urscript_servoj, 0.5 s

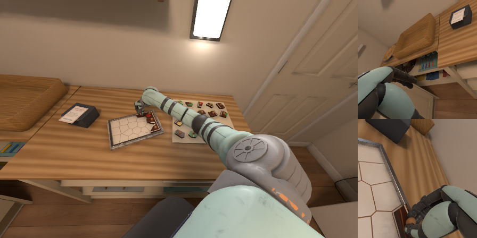R joints 47 36 -22 71 59 -72 31, 643 -270 39, 0 0 -100, 98 17 0, 7, tips 12 28 104, 19 48 105, 5 48 105. L joints -51 93 72 125 111 -76 52, 375 418 302, 0 0 -100, -100 0 0, 81, tips 13 10 103, 18 -89 104, 3 -90 105. Torso joints 234. Base. Head -42 42. Camera 125 -55 578, 46 -50 -73, -67 -74 9
servoj([0.8123, 0.6302, -0.3909, 1.2435, 1.0305, -1.2586, 0.5345]) # right
rq_move(232) # right
set_thumb([0.012, 0.028, 0.104]) # right
set_index([0.019, 0.048, 0.105]) # right
set_middle([0.005, 0.048, 0.105]) # right
servoj([-0.8888, 1.6213, 1.2609, 2.1793, 1.9322, -1.3338, 0.9008]) # left
rq_move(0) # left
set_thumb([0.013, 0.010, 0.103]) # left
set_index([0.018, -0.089, 0.104]) # left
set_middle([0.003, -0.090, 0.105]) # left
set_torso([0.234])
set_base([0.000, 0.000, 0.0000])
set_head([-0.7373, 0.7266])

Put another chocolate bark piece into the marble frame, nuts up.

servoj([0.8123, 0.6304, -0.3910, 1.2426, 1.0306, -1.2583, 0.5335]) # right
rq_move(210) # right
set_thumb([0.013, 0.025, 0.104]) # right
set_index([0.020, 0.053, 0.105]) # right
set_middle([0.005, 0.052, 0.105]) # right
set_base([0.000, 0.000, 0.0004])
set_head([-0.7361, 0.7267])
